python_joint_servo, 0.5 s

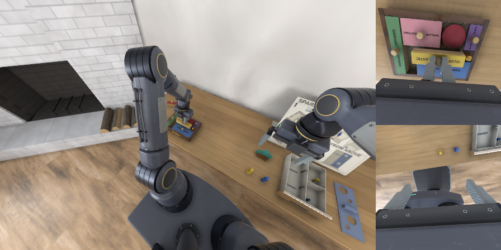R joints -38 9 -6 101 -16 81 36, 356 -104 334, 0 0 -100, 0 -100 0, 110. L joints 10 30 -16 106 -18 38 -5, 417 362 78, 0 1 -100, 7 -100 -1, 11. Torso joints 444. Camera 31 44 737, 46 34 -82, 59 -80 0
right.servo_j([-0.655, 0.165, -0.107, 1.767, -0.284, 1.406, 0.622])
right.gripper.move(0.110)
left.servo_j([0.167, 0.530, -0.275, 1.854, -0.315, 0.660, -0.092])
left.gripper.move(0.011)
torso.move(0.444)

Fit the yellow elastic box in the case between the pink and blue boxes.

left.servo_j([0.175, 0.554, -0.275, 1.853, -0.314, 0.636, -0.092])
left.gripper.move(0.000)
